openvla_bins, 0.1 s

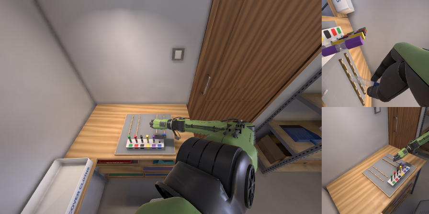R -55 133 768, -45 12 88, -89 -14 -43, 4, tips 15 32 124, 16 57 126, 6 44 72, -10 40 64. Base. Head -51 44. Camera 759, 0 -72 -69

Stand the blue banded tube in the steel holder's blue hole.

136 133 123 146 116 108 0 128 128 128 128 128 128 128 128 128 128 128 128 128 128 128 128 128
